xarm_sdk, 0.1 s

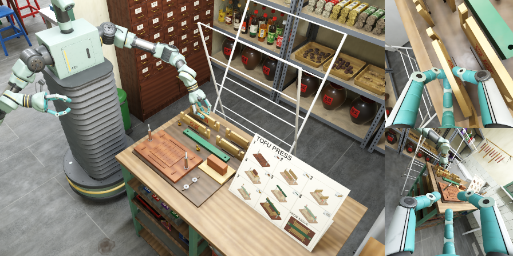R 375 -212 269, 51 83 -22, 86 -47 20, 39, tips 0 -28 146, 24 14 147, -24 14 147. L 688 376 61, 56 4 -83, 7 -100 0, 8, tips 0 16 145, 7 -7 142, -7 -7 142. Base. Camera 1633 -560 1243, -54 48 -69, 66 75 1
right.set_servo_cartesian([374.7, -212.5, 268.9, 137.4, -72.9, 102.4])
right.set_gripper_position(234)
right.move_thumb(0.0, -27.6, 146.2)
right.move_index(23.8, 13.9, 146.7)
right.move_middle(-23.8, 13.9, 146.7)
left.set_servo_cartesian([688.0, 376.2, 60.7, -180.0, -34.1, 4.0])
left.set_gripper_position(50)
left.move_thumb(0.0, 16.0, 145.0)
left.move_index(7.4, -7.1, 142.0)
left.move_middle(-7.2, -7.2, 141.9)
base.move(0.0, 0.0, 0.0)

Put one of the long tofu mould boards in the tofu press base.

right.set_servo_cartesian([374.7, -212.4, 269.0, 137.2, -72.9, 102.6])
right.set_gripper_position(239)
right.move_index(24.3, 14.3, 147.0)
right.move_middle(-24.3, 14.3, 147.0)
left.set_servo_cartesian([687.9, 376.1, 61.7, -180.0, -34.1, 4.0])
left.set_gripper_position(0)
left.move_thumb(0.0, 3.4, 139.3)
left.move_index(2.7, 0.9, 138.6)
left.move_middle(-3.6, -0.2, 138.6)
